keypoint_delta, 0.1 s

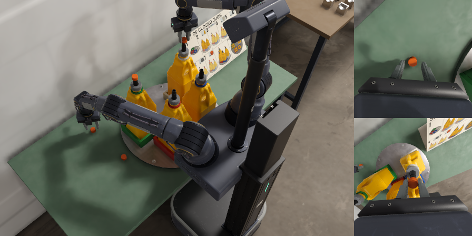R 29 1175 1287, 0 100 0, 93 0 38, 26. L -446 1598 1088, 0 100 0, 99 0 13, 46. Base. Camera 1620, 0 81 58, 100 0 0

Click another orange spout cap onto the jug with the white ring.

R501507500523499509476499489 L501520499498501501498500501
